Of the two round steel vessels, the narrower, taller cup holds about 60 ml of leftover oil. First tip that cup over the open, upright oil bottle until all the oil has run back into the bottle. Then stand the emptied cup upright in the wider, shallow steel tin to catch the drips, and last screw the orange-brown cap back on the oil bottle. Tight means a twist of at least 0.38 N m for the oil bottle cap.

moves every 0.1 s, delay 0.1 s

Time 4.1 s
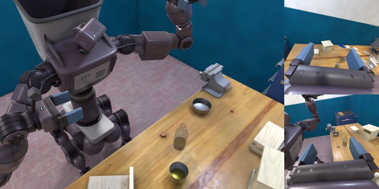C542 R452618372578507562562494422094e368688348 L561577479549506413413498450094e566653544

hold
L498503495502502500500
L494507487505505501500
L487514473510511503500
L479522458515517505500
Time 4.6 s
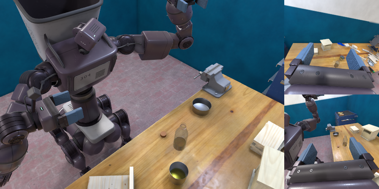C542 R452618372578507562562494422094e368688348 L560579476545511411411499454094e566652544

L474530447518521508500
L472534443519523512500
L474533448518520516500
L477529456516515517500
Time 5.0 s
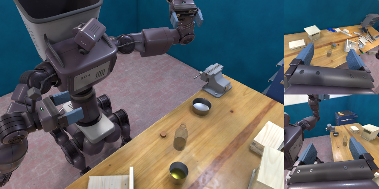C542 R452618372578507562562494422094e368688348 L550591454516537408402495481094e567644544

L480525462515512518500e500468495
L482524464515509518500e503473486
L484524465515506519500e510490467
L483525462516504520500e515504449
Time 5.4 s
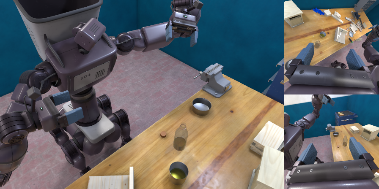C542 R452618373579507562562493422094e368687349 L542601438490557418404473493094e567632541

L480528456520502521500e515507436
L476530452523499521500
L472533450526495519500
L473536450527492516500
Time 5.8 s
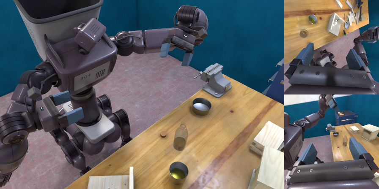C542 R452618372578507562562493422094e368688348 L534613420470571437416449482094e573633517

L474539451527488512500
L476542453527484508500
L481546456526480503500
L488551458524478499500
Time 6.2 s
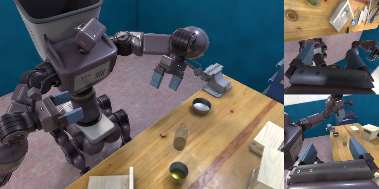C542 R452618372578507562562494422094e368688348 L524629400466586461431449448094e572633489

L495556460520476495500
L502559463516476490500
L510560467511478485500
L517560469506482481500
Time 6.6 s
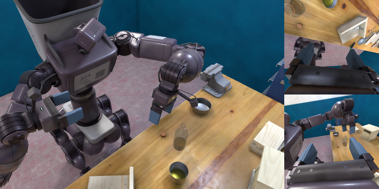C542 R452618372578507562562494422094e368688348 L522649386480595477448470420094e566635471

L522561470502488477500
L525560471499493474500
L526557471497498471500
L525551474496501472500
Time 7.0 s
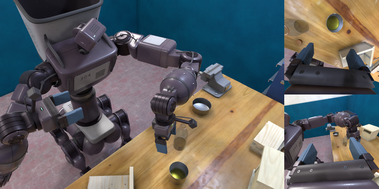C542 R452618372578507562562494422094e368688348 L531676372518597482458491410094e561639460

L519537480497502478500
L513523488498501486500
L507509495
L502504499499501498500
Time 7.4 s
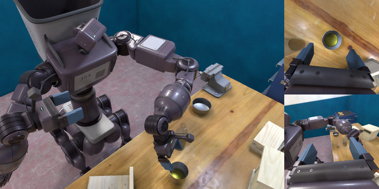C542 R452618372578507562562494422094e368688348 L538690365543588479456500410094e556644453

hold
L500501500
hold
L501502499
L503506498
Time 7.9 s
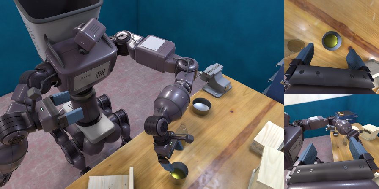C542 R452618372578507562562494422094e368688348 L538690365543588478455500411094e556644453

L508515495500499499500
L513524492
L515529492
L514529493
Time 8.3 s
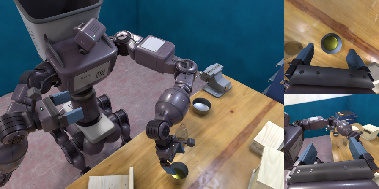C542 R452618372578507562562494422094e368688348 L541694364544587479456500410094e555647452

L512524494
L509519495
L507513496
L504508498
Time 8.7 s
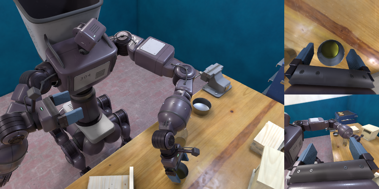C542 R452618372578507562562494422094e368688348 L546706361544587479456500410094e554653451

L502504499
hold
hold
L500500500500500500470
